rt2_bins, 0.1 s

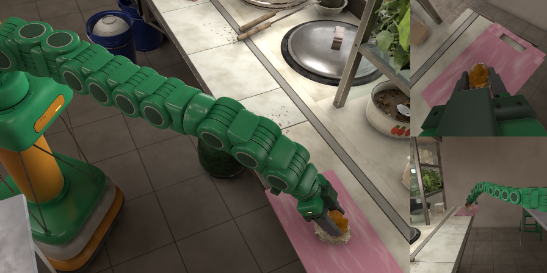R 1084 -66 872, 66 3 -75, 6 -100 1, 47. Camera 969 -600 1713, -24 60 -76, 93 37 0

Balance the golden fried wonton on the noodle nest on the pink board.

0 128 128 128 128 128 128 58
